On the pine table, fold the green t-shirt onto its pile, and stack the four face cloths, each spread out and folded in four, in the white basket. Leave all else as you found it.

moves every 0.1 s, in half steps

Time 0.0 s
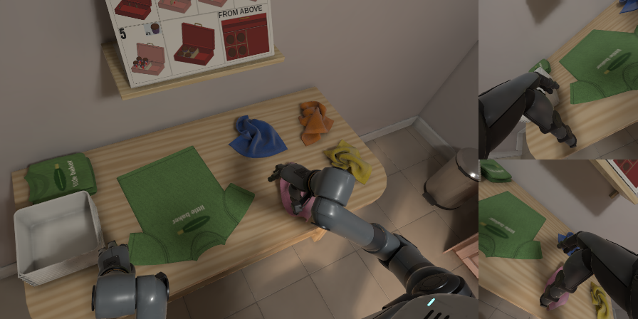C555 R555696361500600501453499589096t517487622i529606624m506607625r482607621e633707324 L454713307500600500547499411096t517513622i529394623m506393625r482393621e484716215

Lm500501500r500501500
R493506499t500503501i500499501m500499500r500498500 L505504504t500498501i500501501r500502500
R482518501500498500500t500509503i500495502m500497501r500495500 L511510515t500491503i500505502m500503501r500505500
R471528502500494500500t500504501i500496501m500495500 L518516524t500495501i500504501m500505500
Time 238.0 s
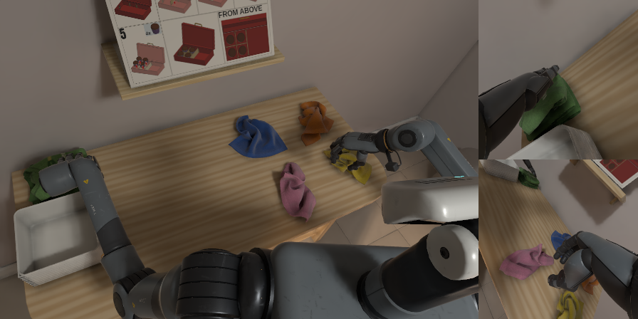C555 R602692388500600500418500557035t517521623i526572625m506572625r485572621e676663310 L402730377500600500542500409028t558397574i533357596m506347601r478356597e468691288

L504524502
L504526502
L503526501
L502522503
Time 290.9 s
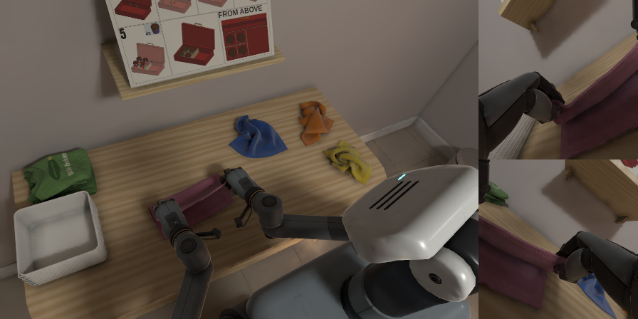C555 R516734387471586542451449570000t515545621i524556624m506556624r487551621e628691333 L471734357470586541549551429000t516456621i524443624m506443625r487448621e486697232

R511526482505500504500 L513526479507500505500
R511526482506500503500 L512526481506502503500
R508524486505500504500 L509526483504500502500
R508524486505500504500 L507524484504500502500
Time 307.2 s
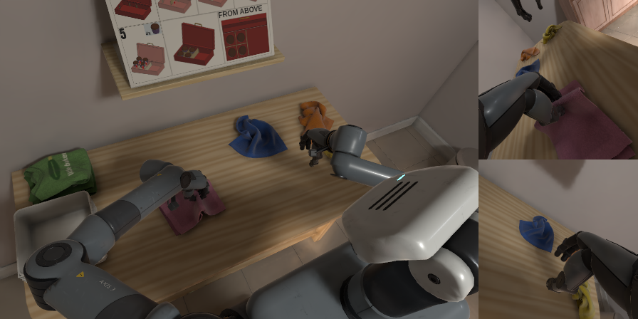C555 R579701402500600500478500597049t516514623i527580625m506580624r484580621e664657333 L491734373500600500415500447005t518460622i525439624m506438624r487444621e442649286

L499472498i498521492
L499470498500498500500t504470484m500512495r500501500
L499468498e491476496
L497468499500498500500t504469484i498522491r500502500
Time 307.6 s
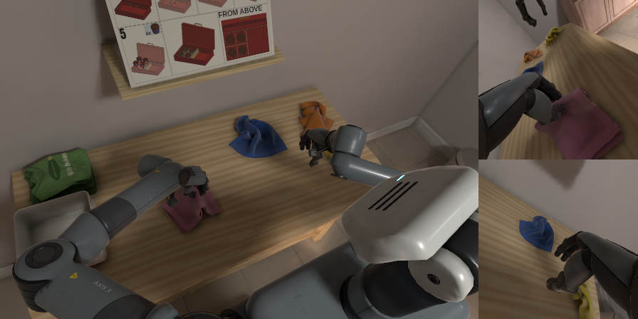C555 R579701402500600500478500598049t516514623i527580625m506580624r484580621e664657333 L490727372500600500416500446004t518460622i525439625m506439625r487444621e441645285

L497468499500498500500
L496466498500498500500
L495468496500496500500m500512495
L496468498
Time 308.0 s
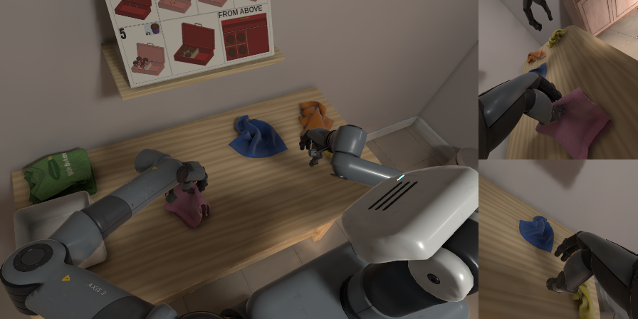C555 R579701402500600500478500598049t516514623i527580625m506580624r484580621e664657333 L489721372500600500417500444004t517460622i525439625m506439625r487446621e439641283

L495468498500496500500
L496470498
L493472495500494500500
L489472493499492498500
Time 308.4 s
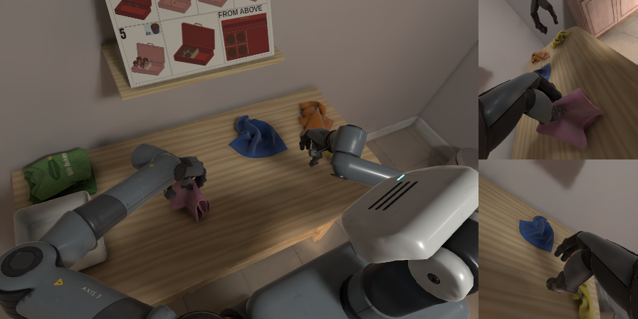C555 R579702402500600500478500598049t516514623i527580625m506580624r484580621e664657333 L488714371500600500420500440004t517460622i525439625m506439625r487446621e437638281

L482472489500490500500
L479472487500488500500
L471470484500482500500e488472470
L464470481500480500500e487468466
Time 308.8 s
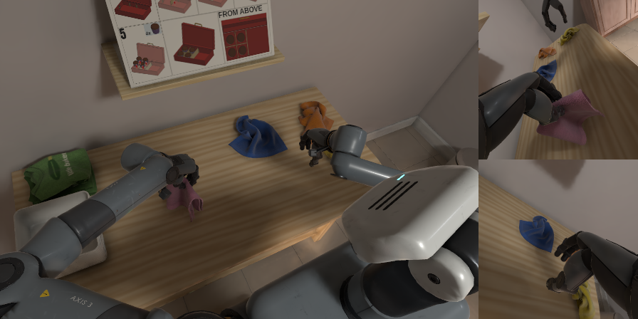C555 R579701402500600500478500597049t516514623i527580625m506580624r484580621e664657333 L482708368500600500427500432004t517460622i525440625m506439625r487446621e434633275

L462472478500478500500
L459474477500476500500
L459474477499476498500
L458474475499476498500
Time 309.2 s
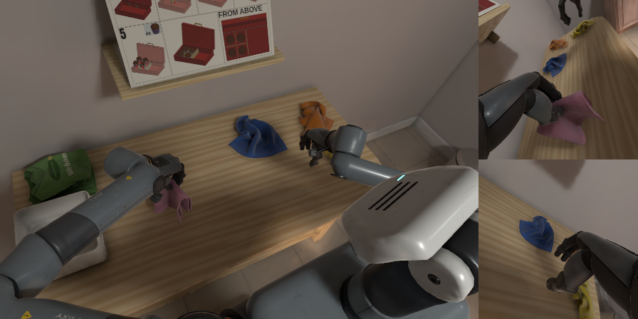C555 R579701402500600500478500597049t516514623i527580625m506580624r484580621e664657333 L474702363500600500440500420004t516460622i525440625m506438625r487445621e432627265

L458476475500476500500
L459478477498478501500
L463480480498480501500m500513495
L467482482500480500500
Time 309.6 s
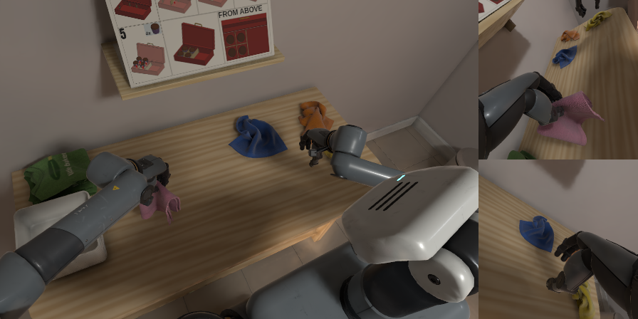C555 R579701402500600500478500597049t516514623i527580625m506580624r484580621e664657333 L465697359500600499454500411004t515460622i525440625m506438625r487445621e431623256

L472484486500484500500
L477486488500488500500t507468483i498521491
L486492492500492500500
hold
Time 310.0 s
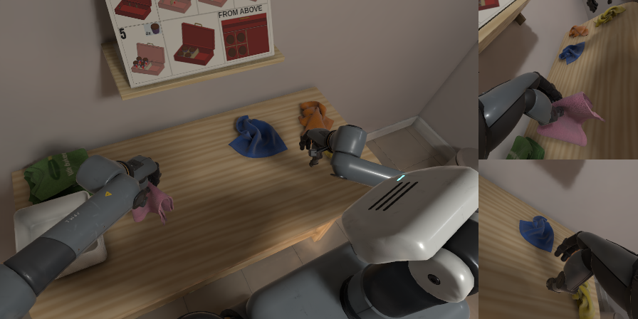C555 R579701402500600500478500597049t516514623i527580625m506580624r484580621e664657333 L461695357500600500462500408004t515460622i525441625m506438625r487445621e432621251

L500500500
L500500500
hold
hold
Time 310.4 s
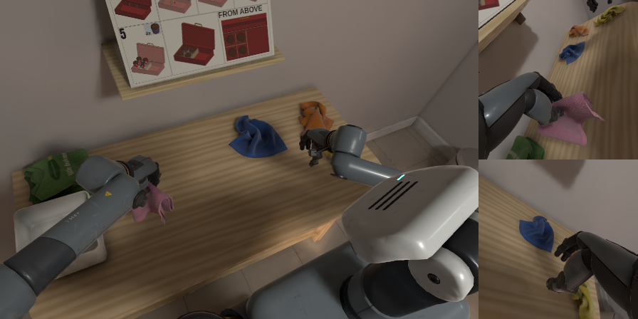C555 R579701402500600500478500598049t516514623i527580625m506580624r484580621e664657333 L461695357500600500462500408004t515460622i525441625m506438625r487445621e432621251

L491494496500494500500
L479486491498488501500
L470480487498486501500
L464476486498484501500
